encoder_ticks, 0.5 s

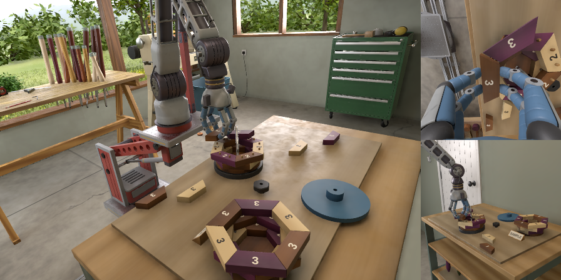R joints 19 10 128 0 43 -19, 665 -130 121, 0 0 -100, 100 -1 0, 27, tips 18 -22 146, 18 21 146, -18 21 146, -18 -21 146. Torso joints 382. Base. Camera 1175 -736 472, -61 67 -43, 76 64 -8
2267,2160,3501,2050,2533,1835,27,18,-22,146,18,21,146,-18,21,146,-18,-21,146,382,0,0,2048

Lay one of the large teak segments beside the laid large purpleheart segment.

2265,2185,3508,2050,2501,1838,12,18,-11,142,18,6,141,-18,5,141,-18,-4,140,382,0,0,2048
